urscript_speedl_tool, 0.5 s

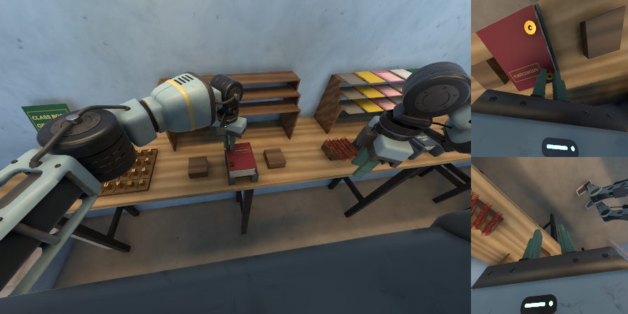R 326 332 253, 0 100 -1, -36 -1 -93, 32. L -23 412 413, 1 100 0, -91 1 41, 14. Base. Head -8 49. Camera 1372, 0 76 65, 100 0 0

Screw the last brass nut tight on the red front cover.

speedl(in_tool([0.000, 0.000, 0.000, 0.00, 0.00, 0.00]), a=5) # right
rq_move(181) # right
speedl(in_tool([0.000, 0.000, 0.000, 0.00, -0.01, -1.01]), a=5) # left
rq_move(188) # left
set_base([0.000, 0.000, 0.000])
set_head([0.00, 0.00])
